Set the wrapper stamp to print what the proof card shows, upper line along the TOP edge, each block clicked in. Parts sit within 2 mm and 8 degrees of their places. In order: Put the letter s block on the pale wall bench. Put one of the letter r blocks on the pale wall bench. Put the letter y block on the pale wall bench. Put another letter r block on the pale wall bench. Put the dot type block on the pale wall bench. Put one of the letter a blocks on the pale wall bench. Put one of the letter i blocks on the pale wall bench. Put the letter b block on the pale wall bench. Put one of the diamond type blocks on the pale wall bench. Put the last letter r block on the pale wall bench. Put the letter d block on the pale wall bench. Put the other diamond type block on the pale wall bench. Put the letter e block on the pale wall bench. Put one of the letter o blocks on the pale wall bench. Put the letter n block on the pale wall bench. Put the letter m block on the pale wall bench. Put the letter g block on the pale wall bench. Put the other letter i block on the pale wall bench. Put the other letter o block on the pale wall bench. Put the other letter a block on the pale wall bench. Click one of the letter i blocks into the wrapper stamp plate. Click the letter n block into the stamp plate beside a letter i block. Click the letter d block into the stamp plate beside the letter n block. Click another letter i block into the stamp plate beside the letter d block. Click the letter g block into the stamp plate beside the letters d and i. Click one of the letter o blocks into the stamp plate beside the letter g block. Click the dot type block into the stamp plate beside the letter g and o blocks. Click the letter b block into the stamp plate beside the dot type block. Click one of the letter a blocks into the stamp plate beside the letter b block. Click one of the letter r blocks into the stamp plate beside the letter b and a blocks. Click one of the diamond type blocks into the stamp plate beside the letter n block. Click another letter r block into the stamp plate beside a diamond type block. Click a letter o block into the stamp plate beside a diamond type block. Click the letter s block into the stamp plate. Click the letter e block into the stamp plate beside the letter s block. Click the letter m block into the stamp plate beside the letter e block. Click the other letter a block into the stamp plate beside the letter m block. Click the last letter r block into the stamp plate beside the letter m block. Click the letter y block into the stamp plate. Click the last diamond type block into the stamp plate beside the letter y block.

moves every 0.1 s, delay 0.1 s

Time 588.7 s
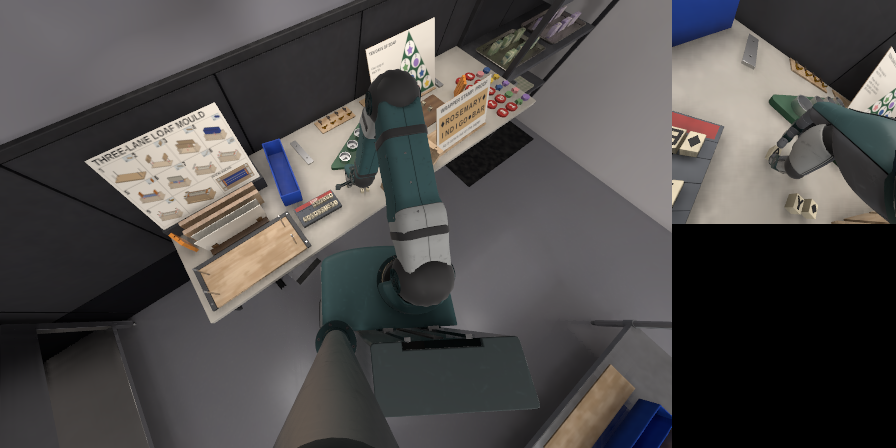C568 R514717387496600499485500599007t516531623i516563624m506544573e527578345 E497568

R500502500i499503501
Rt500499500
hold
hold
hold
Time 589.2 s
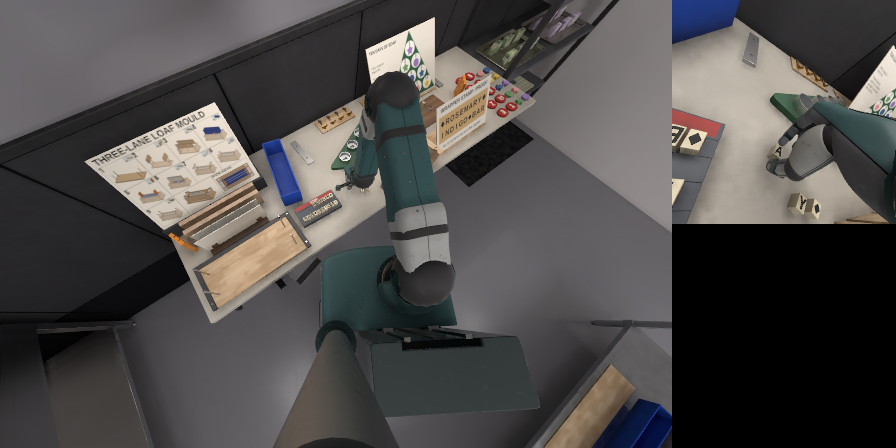C568 R514718387496600499485500599015t515526624i515568626m506544574e527578345 E497568

hold
Rt500504500i500494499
hold
Rt500504500i500494500
Rt500504500i500496500
Ri501496500
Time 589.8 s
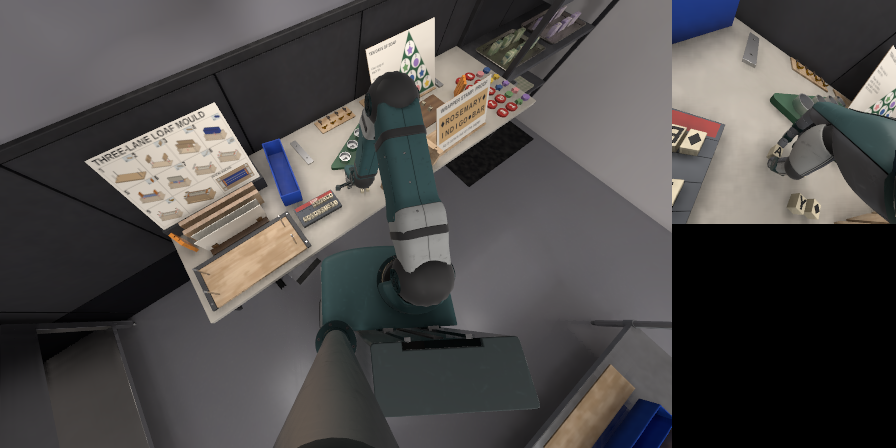C568 R514718387496600499485500599008t515530624i515562626m506544574e527578345 E497568

Rt500501500i500499500
Rt501510497i502489496m500500499
Rt502522492i504478491m500500497
Rt504530487i506470485
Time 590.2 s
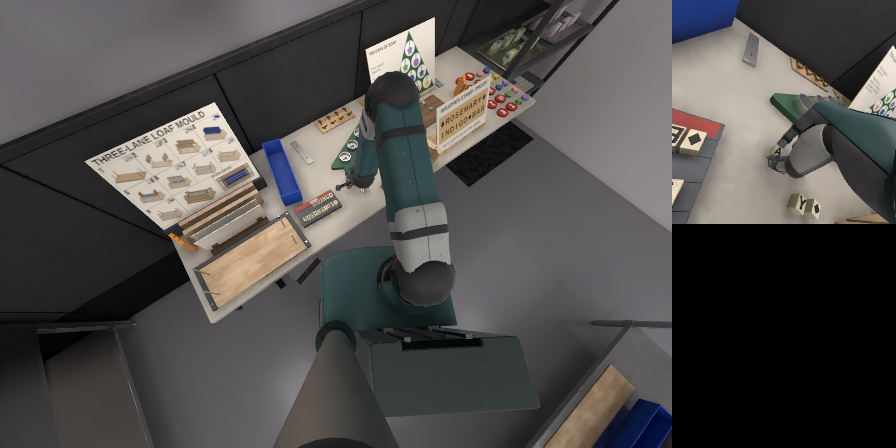C568 R514717387496600499485500599005t515532624i517560625m506544573e527578345 E497568

Rm500500497
R500494500i504470485m500500497
R500484500m500500497
R496474496500498500500i506471486m500500497
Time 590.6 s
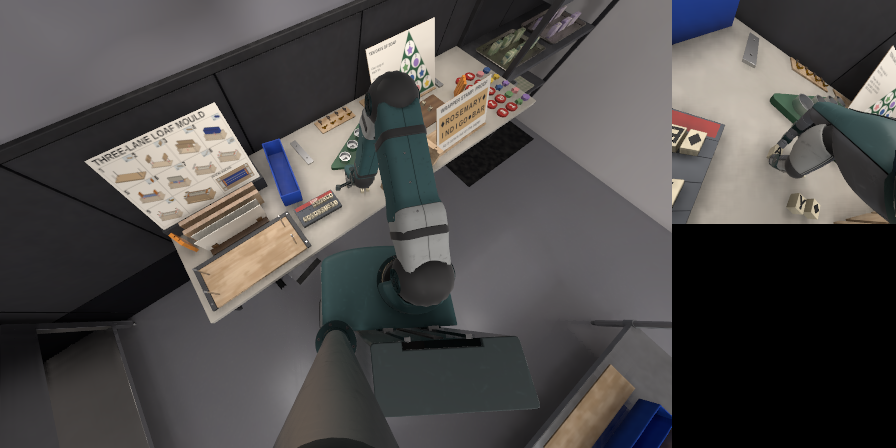C568 R514716387496600499485500599004t515533624i516559625m506544570e528575344 E497568

R487468490500496500500
R476471482500494500500m500500497
R465480475500491500500
R458488470500489500500
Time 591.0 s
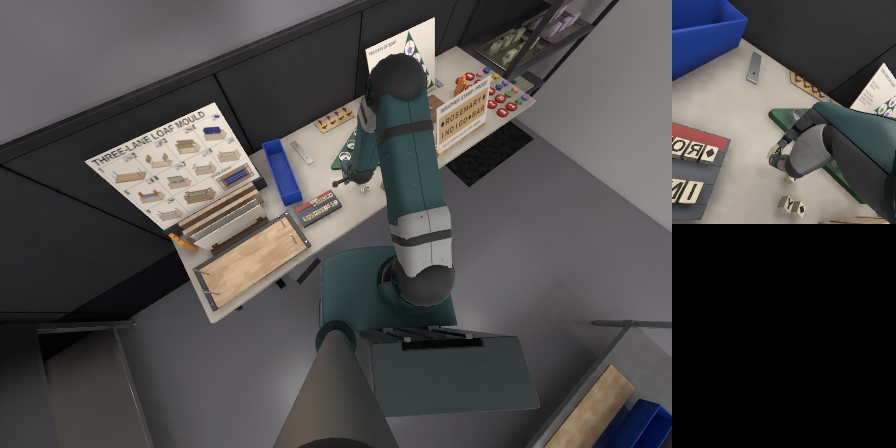C568 R507703382496600500477500597004t515533624i516559625m506544567e522564336 E497568

R456492468499488500500m500500497
R455494468499487500500
R455495468500487501500
R458498471500489501500
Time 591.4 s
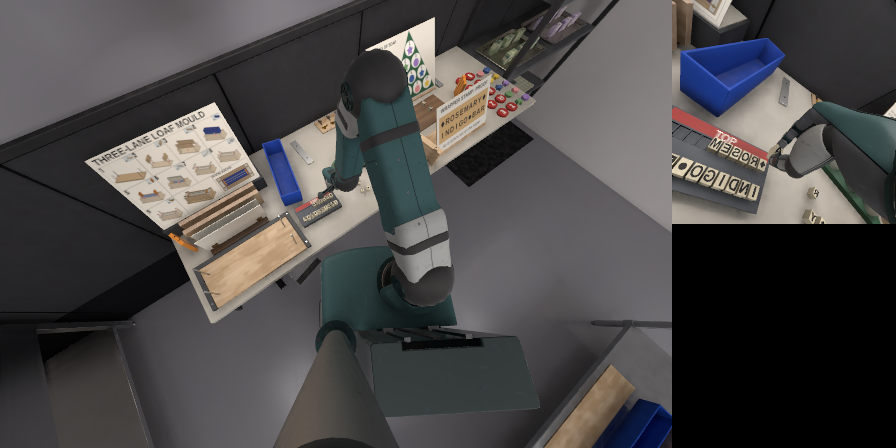C568 R489700368497600499459500591004t515533624i516559625m506544564e511561329 E497568

R465503475499490501500
R474507481499493500500
R482511487500495500500
R489513492500497501500
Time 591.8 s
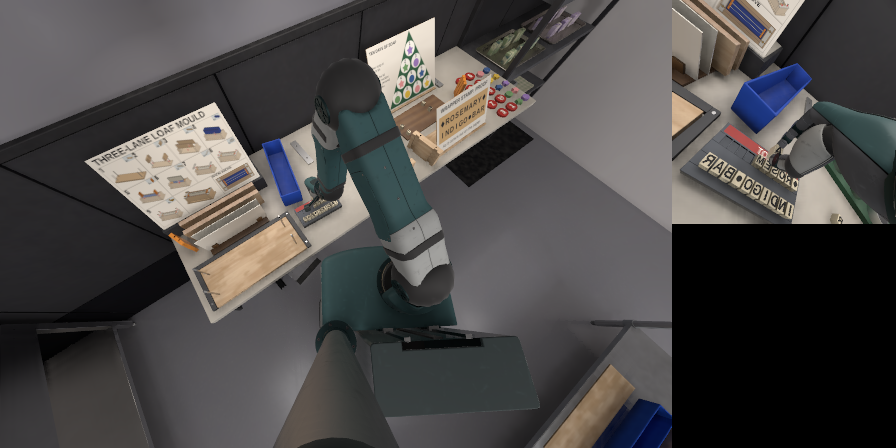C568 R476702359497600498448500585003t515533624i516559625m506544563e503563326 E497568

R495512497
R498510499
R499507499
R500504499
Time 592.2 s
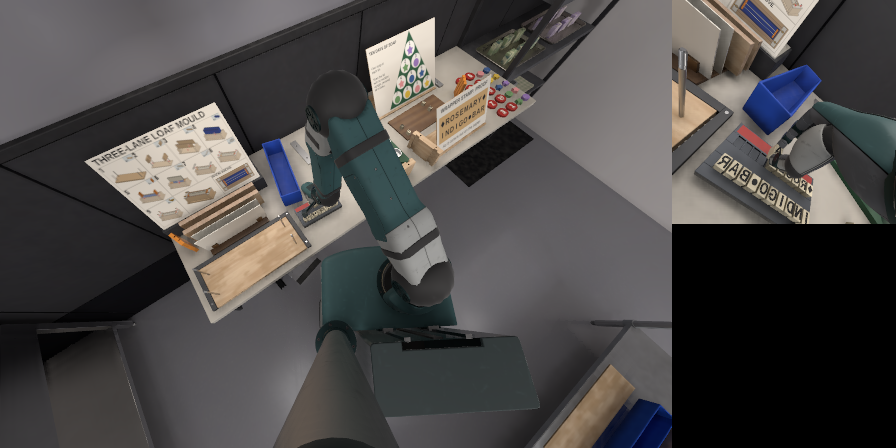C568 R474707357496600498447500585003t515533624i516559625m506544563e501567327 E497568

R500502500
hold
hold
hold
hold
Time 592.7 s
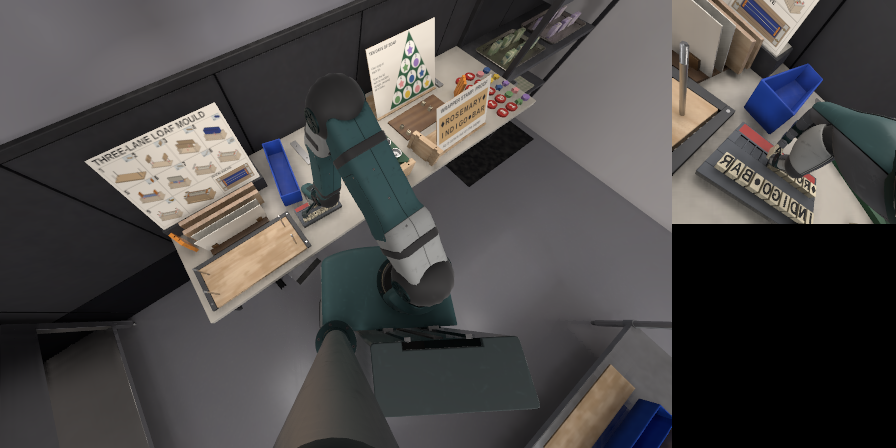C568 R474707357496600498447500585003t515533624i516559625m506544563e501567327 E497568

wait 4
R501503499501500501500
R501506499502500502500
R501508499
R500509500
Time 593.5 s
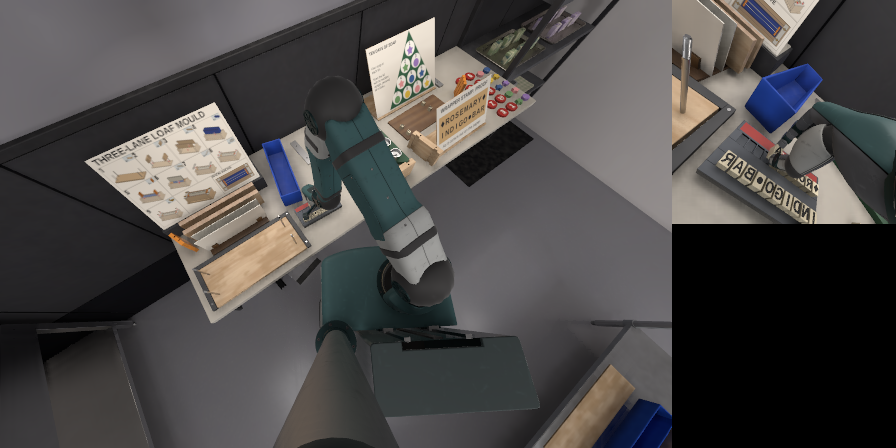C568 R474710357495600500447498585003t515533624i516559625m506544563e500570329 E497568

R500508500
R500506500
R500504500
R500503500
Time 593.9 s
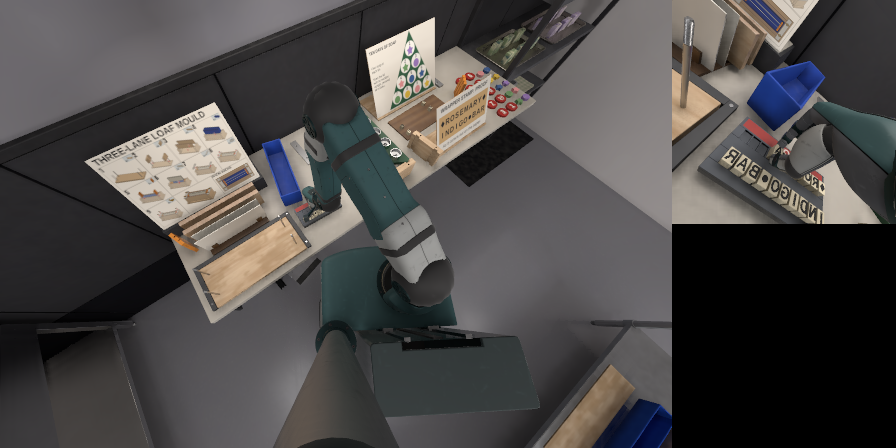C568 R474713357495600499447498585003t515533624i516559625m506544563e499573330 E497568

R500502500
hold
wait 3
R500501500
R500502500
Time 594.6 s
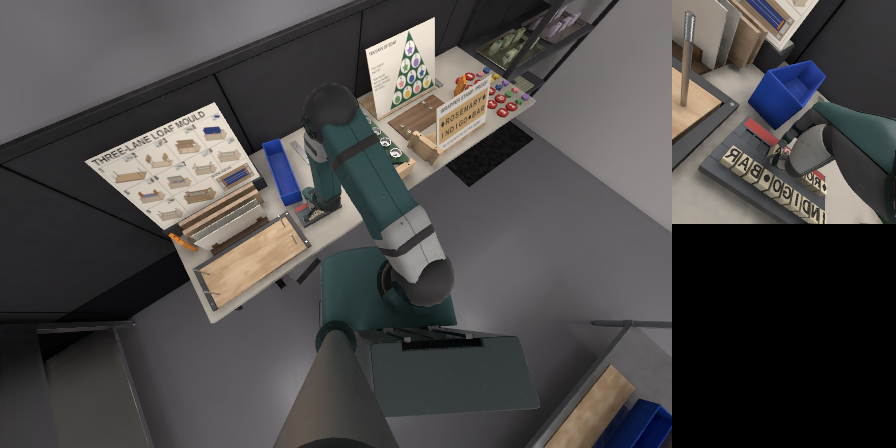C568 R474713357495600500447498585003t515533624i516559625m506544563e499574330 E497568

R501504500
R501506500
R500508500500500500500
R500509500
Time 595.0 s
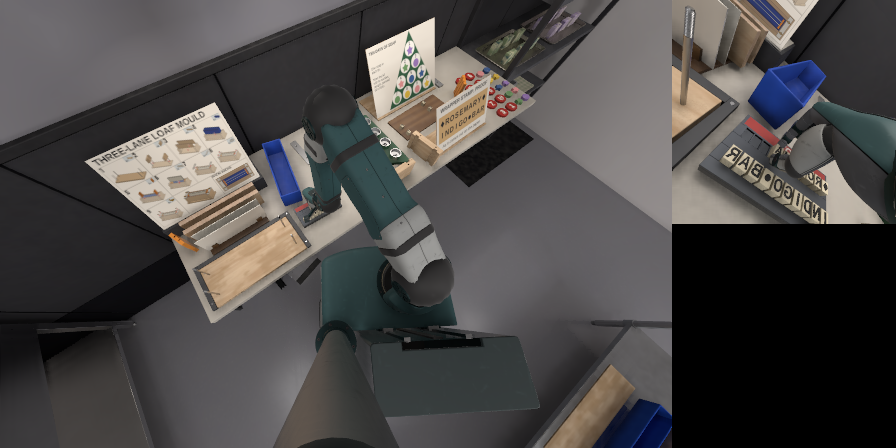C568 R474714357494600500447497585003t516533623i516559625m506544563e498575331 E497568

R500509500
R500510500
hold
R500509500
R500506500
R500503500
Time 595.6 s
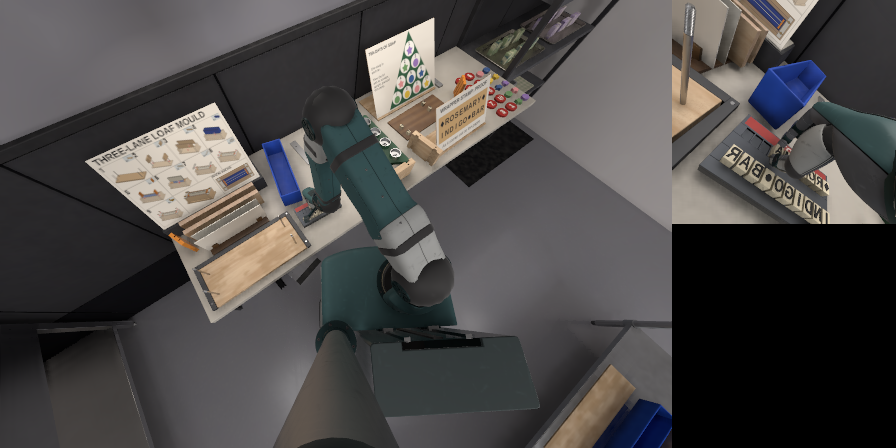C568 R473714357494600500447497585004t515533623i516559625m506544563e498575331 E497568

R500501500
R501499500
hold
hold
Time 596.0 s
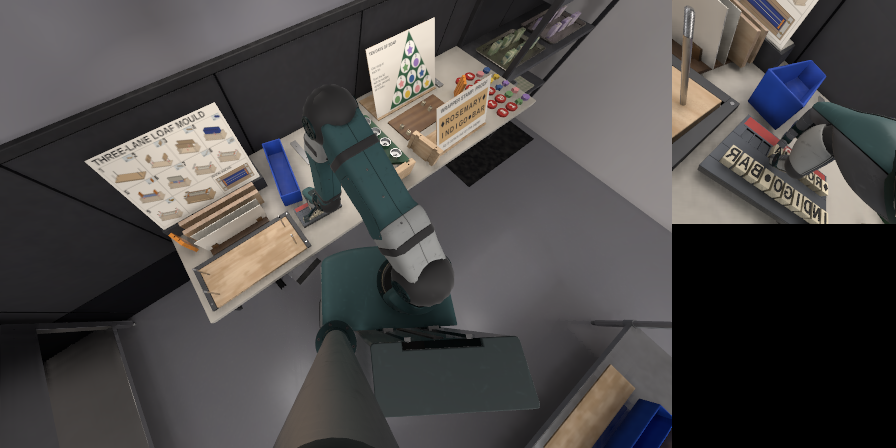C568 R474714357494600500447497585004t516533623i516559625m506544563e499574330 E497568

R500499500
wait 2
Rt501515495i503484494
Rt500501500i500499500
Rt500498500i500502500
Rt500496500i499504500
Rt500494500i500507500m500500502
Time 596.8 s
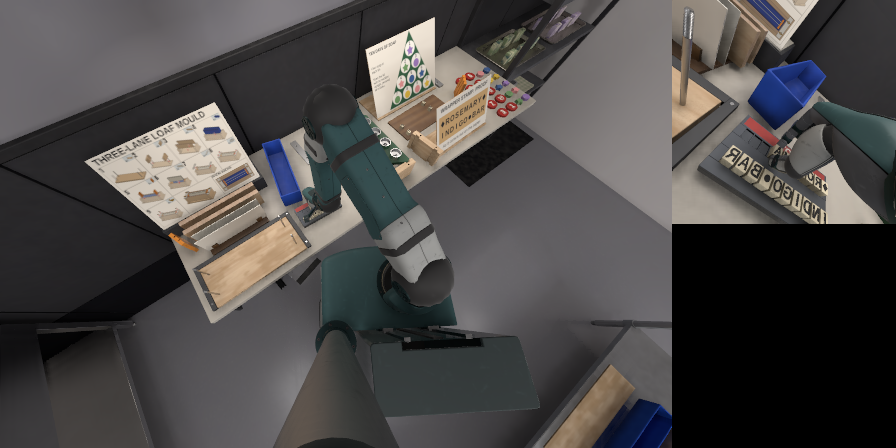C568 R474713357494600500447497585007t515530624i516561625m506544563e499574330 E497568

Rt500494500i500507500m500497504
Rt500497500i500505500m500499507
Ri500502500m500500506
R500495500t500500501m500501506
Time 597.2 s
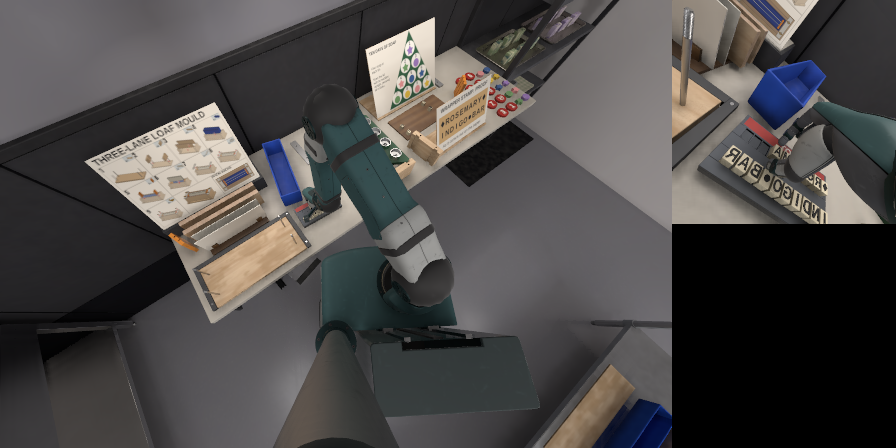C568 R474713357494600500447497585015t515525624i515568625m506542568e499574330 E497568

R500485500m500500502
R505475502500501500500m500500502
R512469506500504500500m500501502
R523472514500507500500
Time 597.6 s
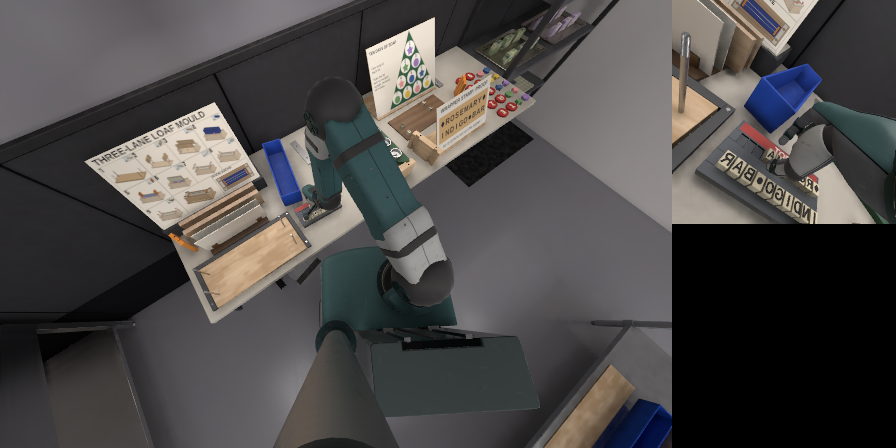C568 R475706358494600500448497585015t515525625i516569625m507543572e503565327 E497568

R535483522499511500500
R542494527499513500500
R546500528499514500500
R547501528499513500500
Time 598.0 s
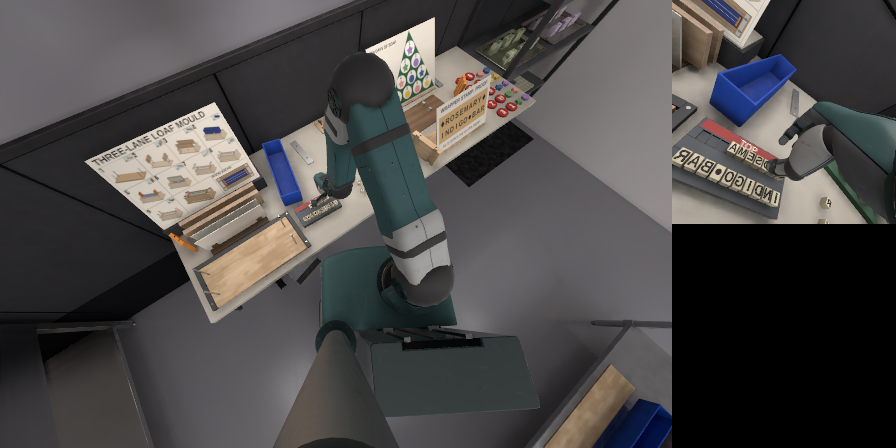C568 R492699369494600500466498594016t515525625i516569625m507544574e515561330 E497568

R547502528499513499500
R547503528500513500500
R547504528500513500500
R544506527500511500500
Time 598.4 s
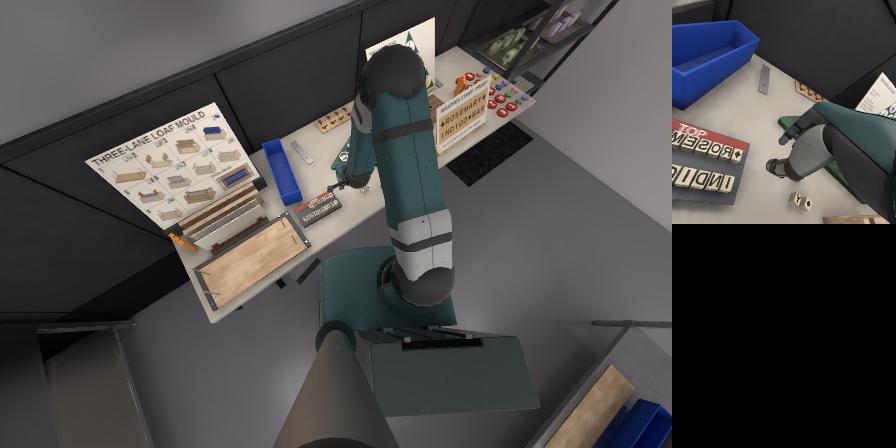C568 R509700379494600500483499598016t515525625i516569625m507544574e527562336 E497568

R539507523500509499500
R531510517499507500500
R523512513500506500500
R515512509
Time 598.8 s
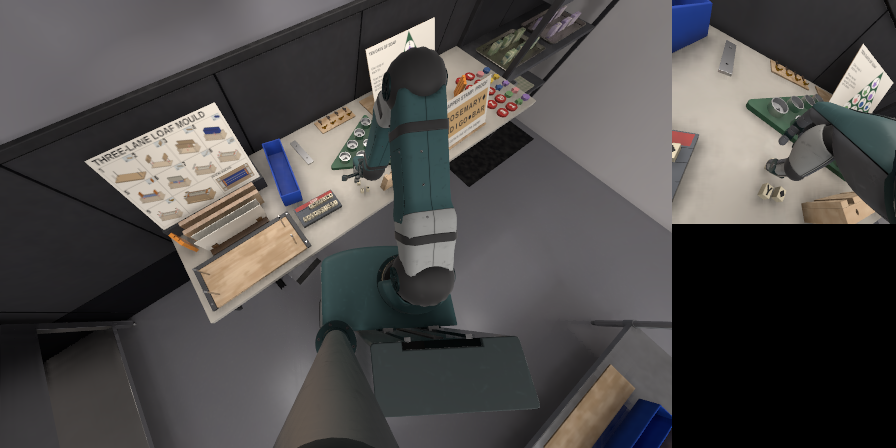C568 R524705389494600500497500600016t515525625i516569625m507544574e535567340 E497568

R509511505500502500500
R505510502
R503509501
R502506500
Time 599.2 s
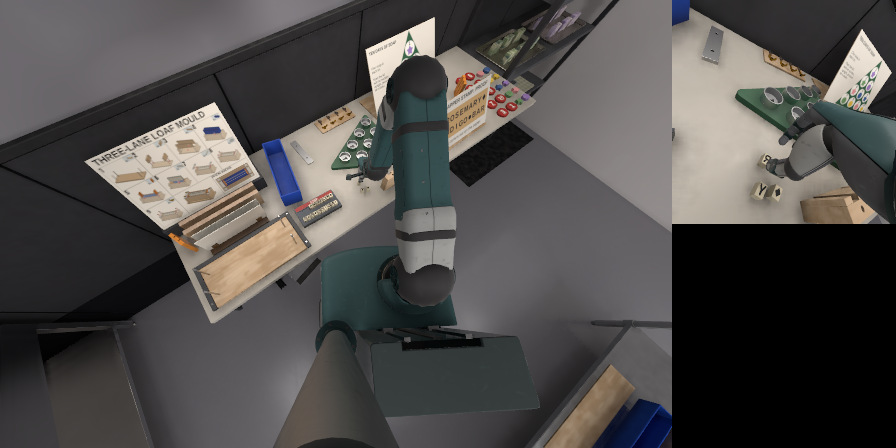C568 R526709390494600500499500600016t515525625i516569625m507544574e536571343 E497568

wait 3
R500500500
hold
hold
R500507500t500501500i500499500
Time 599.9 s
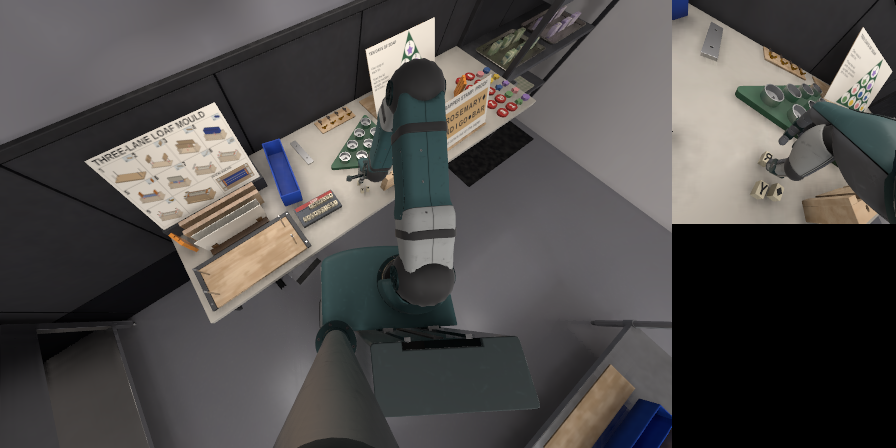C568 R527710390494600500499500600016t515525625i516569625m507544574e536572343 E497568

R500514499
R500515499
R500512500
R500509500
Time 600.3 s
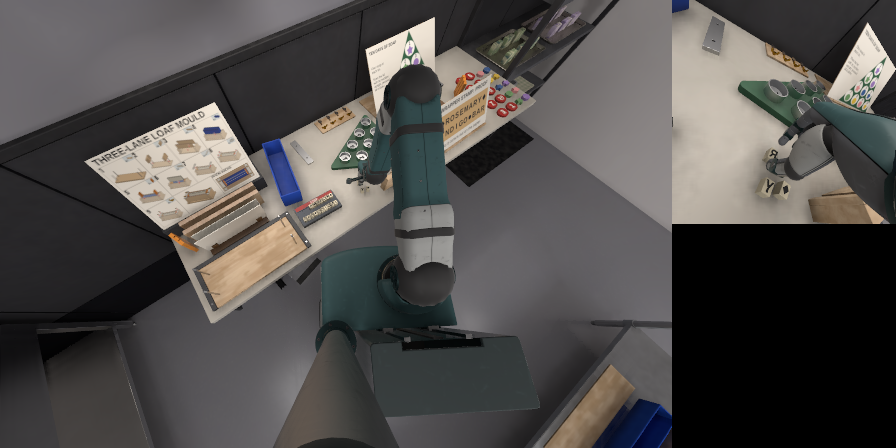C568 R527716390494600500499500600015t515526625i516568625m507544574e536577346 E497568

R500507500
hold
hold
hold
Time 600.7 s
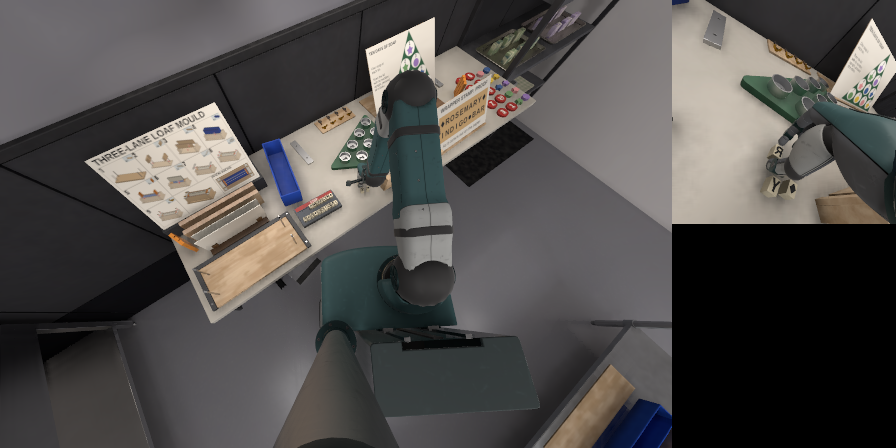C568 R527718390494600500499500600015t515526625i516568625m507544574e536579346 E497568

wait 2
Rt500506500i500496500
hold
Ri500495500
Rt500505500i500495500
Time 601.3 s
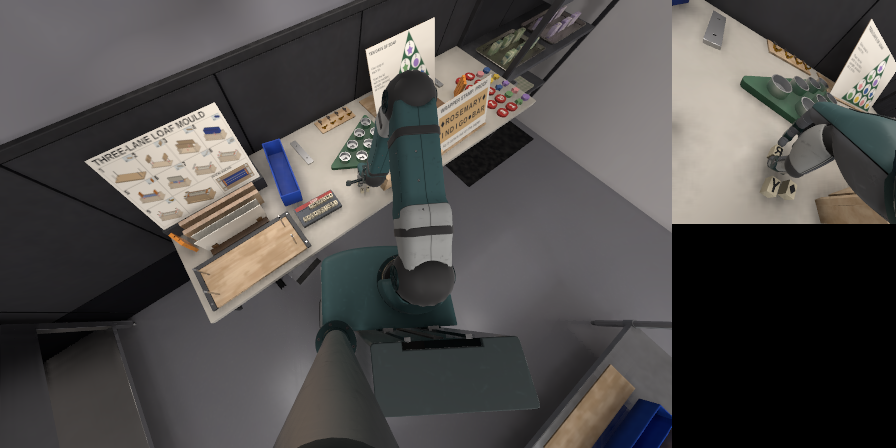C568 R527718390494600500499500600008t516531625i516564625m507544574e536579346 E497568

Rt500505500i500495500
Rt500501500i500499500
Rt501512496i502488496m500500499
Rt502524490i504477490m500500497
Rt503532485i505470485
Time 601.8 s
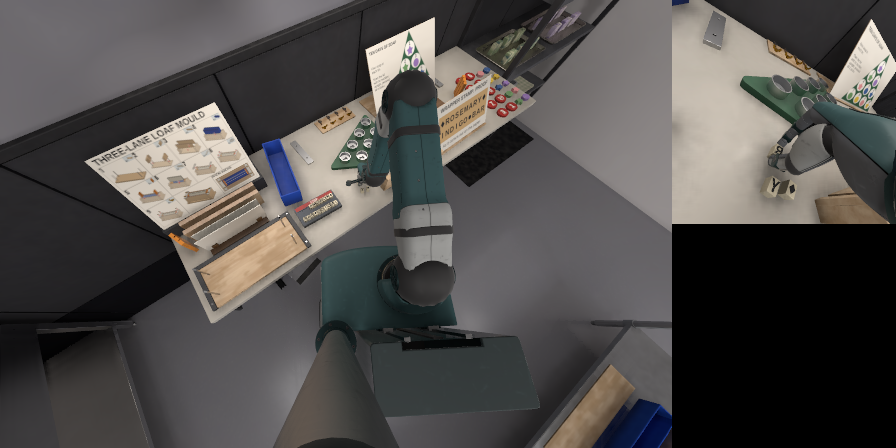C568 R527718390494600500499500600004t516534624i516561625m507544573e536579346 E497568

Rt503530486m500500497
R500495500t503531486i505470486m500500497
R500485500t504530486m500500497
R497475497500499500500i505470485m500500497
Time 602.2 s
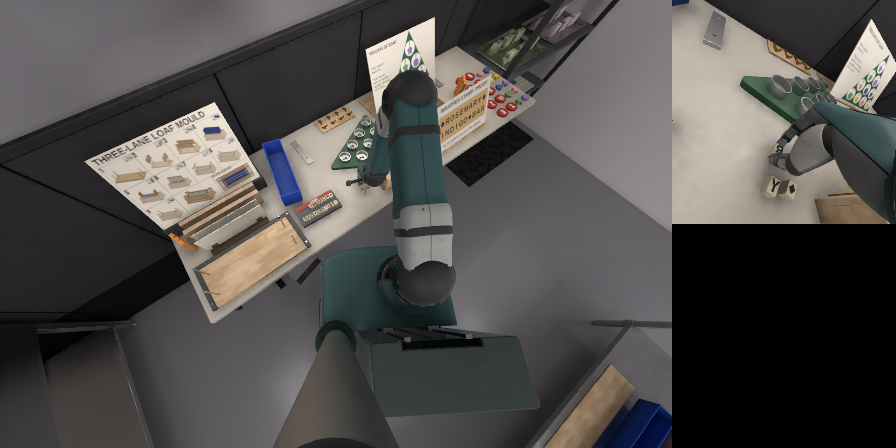C568 R527716390494600500499500600003t515535624i516561625m507544569e536576345 E497568

R490467493500498500500
R479468488500495500500m500500497
R467477480500492500500
R459486475499490501500
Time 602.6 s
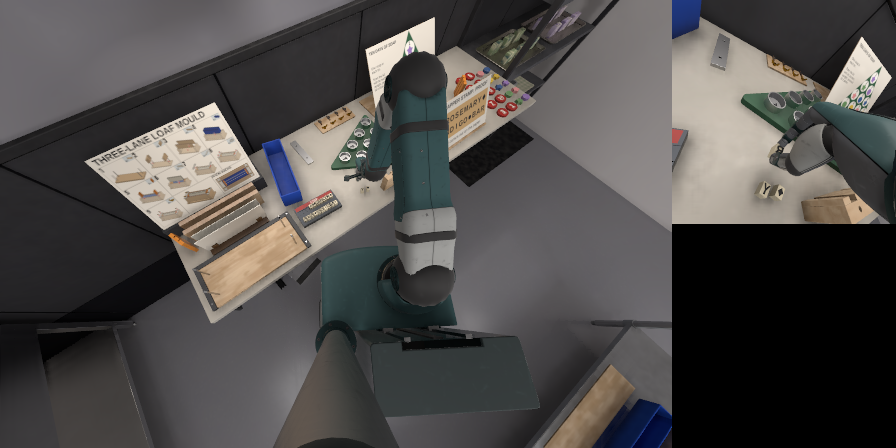C568 R520703386494600500493500600002t515535624i515561625m507544566e531564338 E497568

R456491474499490501500m500500497
R455494473499489501500
R454495473500488501500
R453496473500488501500
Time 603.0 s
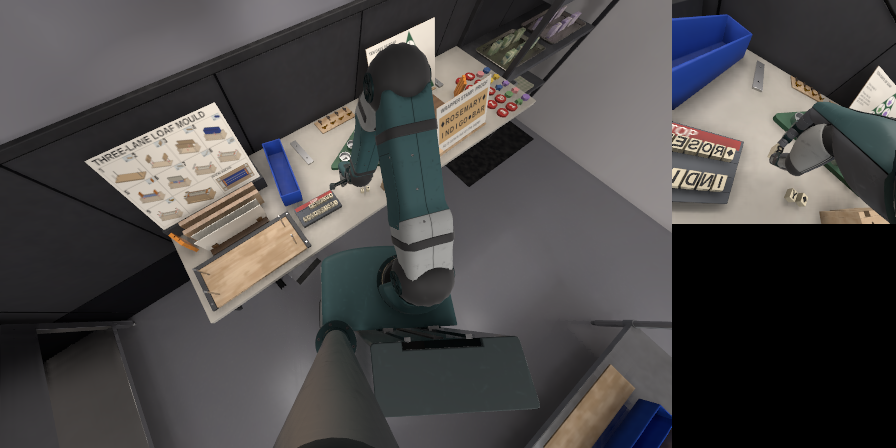C568 R500699373493600498475500597002t515535624i515561625m507544563e520560332 E497568

R453497472499488501500
R454498472499488501500
R455500473499488501500
R460503476499490501500
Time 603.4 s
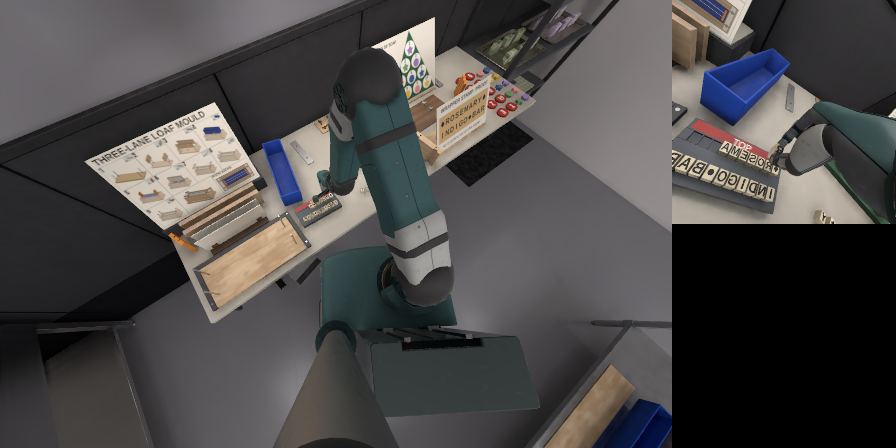C568 R481698362493600496458500591002t515535624i515561625m507544563e508559326 E497568

R468508480499492501500
R478512486500494501500
R487514492
R493514496500498500500
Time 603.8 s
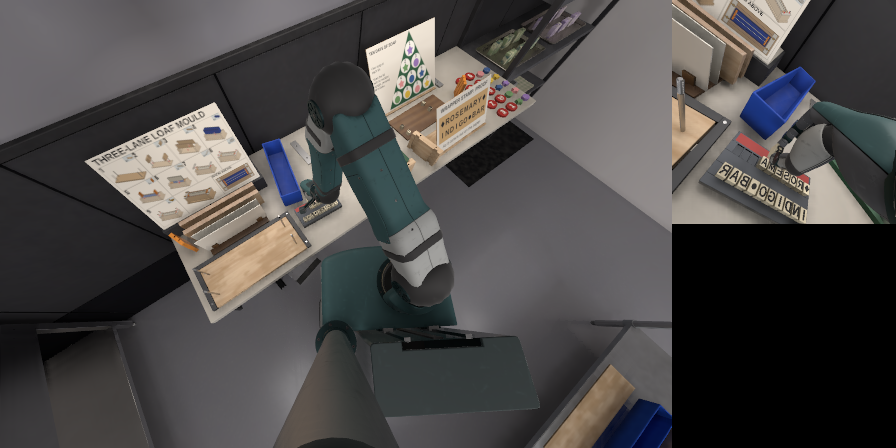C568 R471703355493600495450500586002t515535624i515561625m507544563e501563324 E497568

R496512498500499500500
R498509499
R500507499
hold
